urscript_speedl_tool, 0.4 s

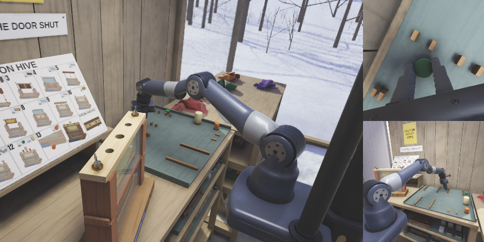R -160 594 1218, -11 94 32, 95 0 32, 27. Base. Camera 639, 4 43 90, 100 -9 0

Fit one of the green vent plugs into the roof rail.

speedl(in_tool([-0.041, 0.000, -0.123, -0.02, 0.00, 0.05]), a=5)
rq_move(252)
set_base([0.000, 0.000, 0.000])
